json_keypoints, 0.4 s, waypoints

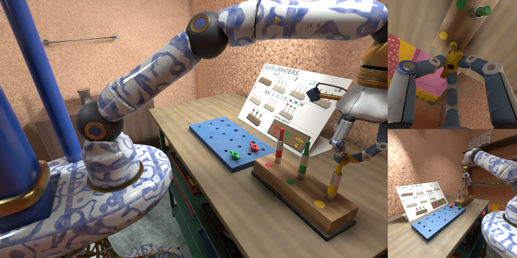R 529 -333 191, -7 2 -100, 100 3 -7, 18, tips 0 -20 146, 14 8 145, -13 7 145. Base. Camera 102 -544 456, 33 83 -45, 92 -40 -6
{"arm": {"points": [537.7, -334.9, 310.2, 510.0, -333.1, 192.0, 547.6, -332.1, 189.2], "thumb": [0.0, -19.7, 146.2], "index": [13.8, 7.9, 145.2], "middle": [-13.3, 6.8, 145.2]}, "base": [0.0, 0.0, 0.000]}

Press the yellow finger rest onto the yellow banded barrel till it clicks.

{"arm": {"points": [537.8, -334.3, 287.0, 517.5, -332.3, 168.2, 540.3, -331.7, 166.5], "thumb": [1.0, -2.6, 137.4], "index": [5.6, -5.6, 137.9], "middle": [-10.0, -1.9, 142.1]}, "base": [-0.2, 0.1, 0.000]}
